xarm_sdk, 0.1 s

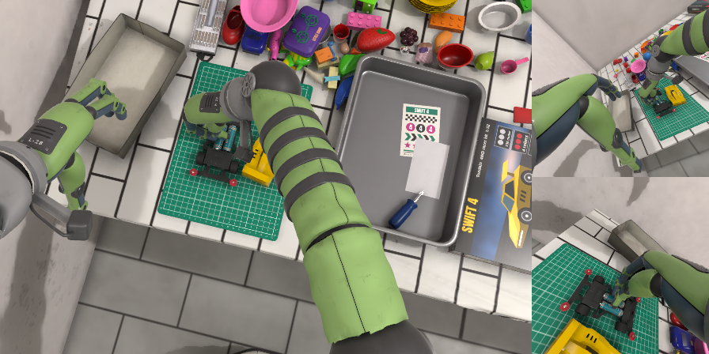R 700 234 583, 0 -7 -100, 2 100 -7, 3, tips 15 32 146, 23 51 144, 6 50 144. L 555 327 847, 0 0 -100, -100 0 0, 118, tips 15 27 141, 23 -110 144, 6 -110 144. Camera 454 86 1480, 21 5 -98, 24 -97 0
right.set_servo_cartesian([700.5, 233.8, 582.7, -176.0, 0.3, 178.8])
right.set_gripper_position(22)
right.move_thumb(15.1, 32.3, 145.9)
right.move_index(22.8, 50.5, 143.6)
right.move_middle(6.4, 50.2, 143.6)
left.set_servo_cartesian([555.2, 327.0, 847.0, 179.9, -0.1, -90.0])
left.set_gripper_position(850)
left.move_thumb(15.1, 27.5, 140.9)
left.move_index(23.1, -110.2, 143.8)
left.move_middle(6.1, -110.3, 143.7)

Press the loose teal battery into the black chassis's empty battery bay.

right.set_servo_cartesian([699.6, 233.1, 579.5, -176.0, 0.3, 178.8])
right.set_gripper_position(29)
right.move_thumb(15.1, 30.4, 145.9)
right.move_index(23.3, 50.3, 143.9)
right.move_middle(6.3, 50.2, 143.7)
left.set_servo_cartesian([555.3, 327.0, 846.9, 180.0, 0.0, -90.0])
